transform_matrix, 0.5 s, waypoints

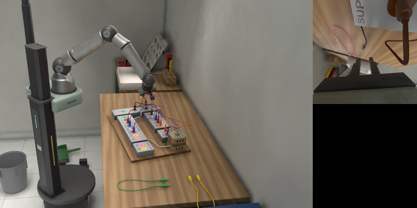R 391 -401 953, 49 50 -72, -86 44 -28, 26. Base. Camera -1079 -1639 1805, 71 55 -43, 63 -77 5
matrix: -0.176 -0.856 0.487 0.391 -0.746 0.438 0.501 -0.401 -0.642 -0.275 -0.716 0.953; gripper: 0.026
base: 0.000 0.000 0.000

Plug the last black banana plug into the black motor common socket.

matrix: -0.380 -0.814 0.440 0.420 -0.525 0.581 0.622 -0.396 -0.761 0.006 -0.648 0.922
